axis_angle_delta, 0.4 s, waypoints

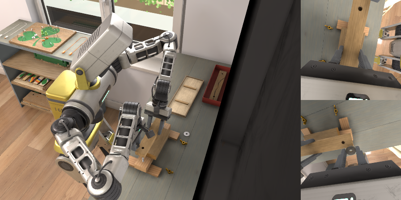R 280 -113 191, 3 2 -100, -15 -99 -3, 29. L 322 21 145, -6 -42 -91, -99 16 -1, 45. Base. Camera 532 -760 1115, -20 69 -69, 96 28 0

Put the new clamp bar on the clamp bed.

right position: 0.0 0.0 0.0; rotation: -0.68 0.74 -0.04 0.4; gripper: 0.0
left position: 0.0 0.0 -0.6; gripper: 3.5
base: -0.1 0.0 0.0
